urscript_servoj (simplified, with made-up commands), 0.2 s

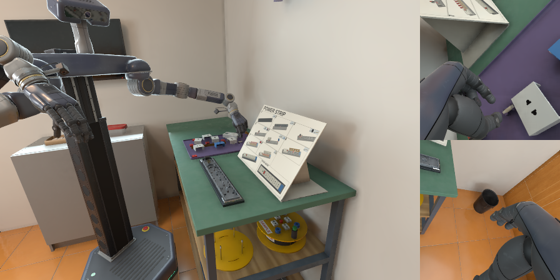R joints 85 81 -43 134 94 -100 35, 322 -259 313, 0 0 -100, 98 17 0, 96, tips 15 -12 123, 21 106 124, 4 106 125, -13 107 122, -28 104 102. L joints 84 78 -100 46 127 -63 -100, 437 604 57, 14 15 -98, -72 70 0, 6, tips 15 -32 124, 16 -62 125, 6 -44 74, -10 -40 66, -21 -39 59. Torso joints 560. Base. Camera 911 -516 454, -50 80 -33, 86 51 -6
right: servoj([1.4836, 1.4156, -0.7440, 2.3437, 1.6459, -1.7490, 0.6114])
right: rq_move(0)
right: set_thumb([0.015, -0.012, 0.123])
right: set_index([0.021, 0.106, 0.124])
right: set_middle([0.004, 0.106, 0.125])
right: set_ring([-0.013, 0.107, 0.122])
right: set_little([-0.028, 0.104, 0.102])
left: servoj([1.4702, 1.3615, -1.7392, 0.8077, 2.2241, -1.0947, -1.7408])
left: rq_move(239)
left: set_thumb([0.015, -0.032, 0.124])
left: set_index([0.016, -0.062, 0.125])
left: set_middle([0.006, -0.044, 0.074])
left: set_ring([-0.010, -0.040, 0.066])
left: set_little([-0.021, -0.039, 0.059])
set_torso([0.560])
set_base([0.000, 0.000, 0.0000])

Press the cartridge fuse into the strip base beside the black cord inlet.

right: servoj([1.4827, 1.4162, -0.7448, 2.3432, 1.6451, -1.7487, 0.6119])
left: servoj([1.4636, 1.3312, -1.7361, 0.7858, 2.2123, -1.0841, -1.7596])
left: set_index([0.015, -0.062, 0.125])
set_base([0.000, 0.000, 0.0002])
